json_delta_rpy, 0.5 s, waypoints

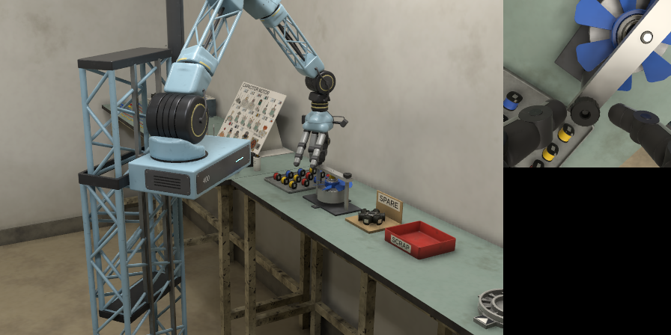R 266 607 146, 0 0 -100, -5 -100 0, 39, tips 0 -32 176, 30 124 157, 0 31 178, -30 124 157. Base. Camera 969 -1486 793, -40 87 -30, 91 42 -1

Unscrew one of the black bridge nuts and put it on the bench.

{"arm": {"position": {"x": 0.0, "y": 0.3, "z": -0.2}, "rotation": {"roll": 0.0, "pitch": 0.0, "yaw": -12.6}, "grip": 0.23, "thumb": {"thumb_x": 0.0, "thumb_y": 1.8, "thumb_z": 0.0}, "index": {"index_x": 0.0, "index_y": 0.4, "index_z": -0.4}, "middle": {"middle_x": 0.0, "middle_y": -2.8, "middle_z": -0.2}, "ring": {"ring_x": 0.0, "ring_y": 0.4, "ring_z": -0.4}}, "base": {"forward": 0.3, "left": 0.0, "turn_left": 0.0}}
